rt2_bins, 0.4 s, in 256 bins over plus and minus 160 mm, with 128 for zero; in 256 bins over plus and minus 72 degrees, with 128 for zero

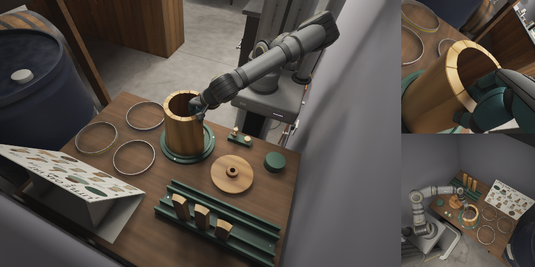R 427 -146 995, 3 5 -100, -46 -89 -6, 12, tips 13 27 104, 19 53 105, 6 53 105. Base. Camera 895 71 1557, -57 -25 -78, -42 91 2

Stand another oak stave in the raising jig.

0 128 128 128 128 128 128 224 125 108 137 129 139 132 129 138 132 128 128 128
